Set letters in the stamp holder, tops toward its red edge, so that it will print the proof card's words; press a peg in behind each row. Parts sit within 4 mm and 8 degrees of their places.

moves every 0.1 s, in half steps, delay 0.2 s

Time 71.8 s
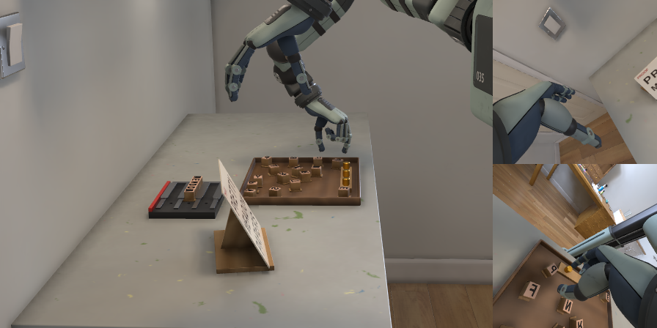C516 R548617700500600500591500458025t512513604i513565606m505537563r492534555e564523698 L508549527500600500600500510081t513510603i518411604m503411605r489410602e593486498

R507502501501506499500e499500499
R504500501500504500500e497492495
R503498500e500494497
hold
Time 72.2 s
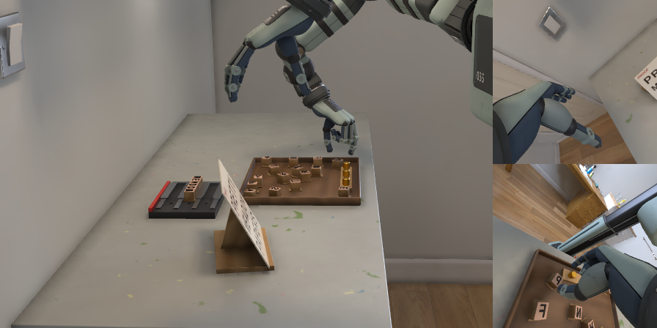C516 R552619702501600500584500445025t512513604i513565606m505537563r492534555e569525702 L507550527500600500600500510081t513510603i518411604m503411605r489410602e593486498

hold
hold
R497506503500498500500t500501500i500498500
R493514507t500505500i500494500
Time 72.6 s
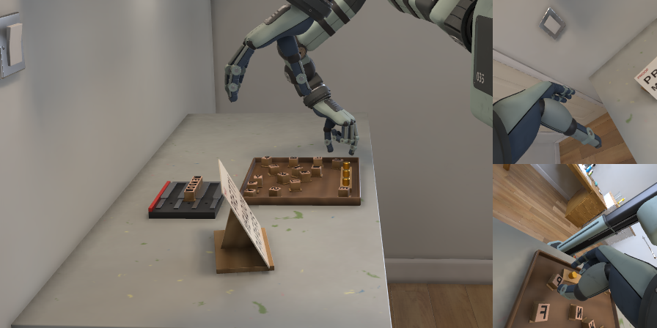C516 R552619702500600500583500444025t512513604i513565606m505537563r492534555e569524701 L508549527500600500600500510081t513510603i518411604m503411605r489410602e593486498

R496520504
R499524501i500494500
R503522500t500504500i500494500
R503518500t500504500i500494500
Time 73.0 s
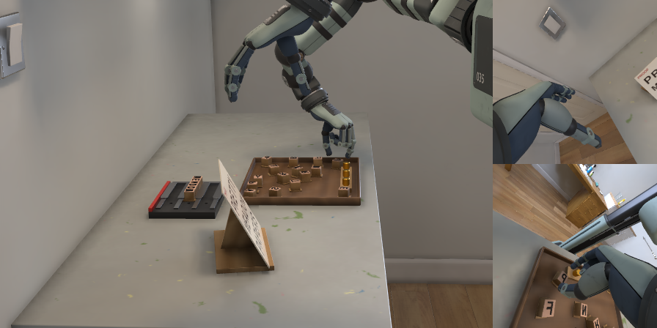C516 R551622703500600500583500445020t513517604i513561606m505537563r492534555e566526700 L507550527500600500600500510081t513510603i518411604m503411605r489410602e593486498

R504510498t500504500i500494500
R503502497t500504500i500494500
Rt500504500i500494500
Rt500502500i500495500
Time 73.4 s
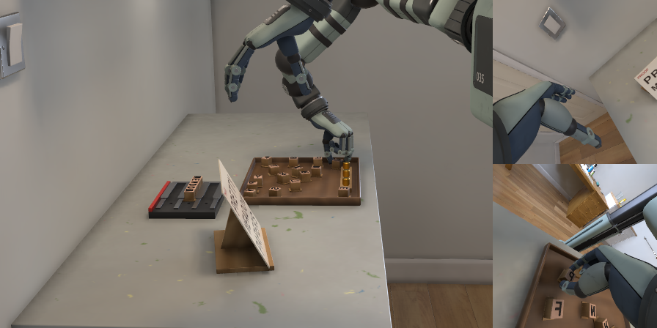C516 R551626704500600500584500445012t513521604i513554606m505537563r492534555e565529700 L507550527500600500600500510081t513510603i518411604m503411605r489410602e593486498

Rt500505499i501493498m500500499
Rt501510497i502489495m500500497r500500498
Rt501515496i502486494
Ri502487495m500500497r500500497
